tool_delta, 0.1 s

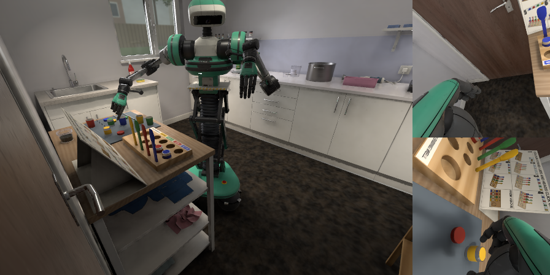R -553 392 1073, -43 89 -12, 30 1 -95, 35, tips 15 12 124, 15 81 125, 7 44 74, -9 40 66, -21 39 60. L 171 219 880, 0 100 0, 23 0 97, 96, tips 15 12 123, 21 -106 124, 4 -106 125, -13 -107 122, -28 -104 102. Base. Camera 1347, -1 46 89, 100 3 0

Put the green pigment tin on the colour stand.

R471451518507500514500t500500500i500500500m500500500r500500500l500500500 L500500500500500500500 B500500500
